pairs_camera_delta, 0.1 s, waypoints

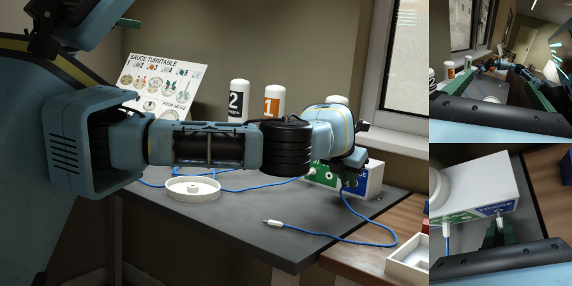R 350 102 1284, 32 71 63, 74 22 -63, 13. L -248 -320 1322, 86 24 -44, -49 17 -86, 110. Camera 467, 6 -96 -26

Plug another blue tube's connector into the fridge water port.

R: position x=+4 y=-1 z=+4 rotation rx=-0.3 ry=-0.1 rz=+0.2 grip=-13 | L: position x=+0 y=+0 z=+0
